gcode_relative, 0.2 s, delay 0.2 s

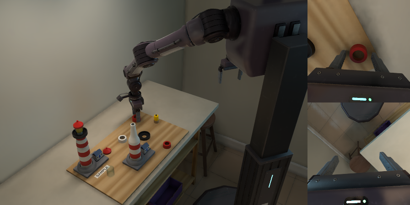R 369 -70 214, 0 0 -100, 0 100 0, 110. L 441 453 35, -1 0 -100, 100 3 -1, 68. Base. Camera -857 731 1021, 79 -23 -56, -30 -95 -2

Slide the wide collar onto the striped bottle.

G4 P0
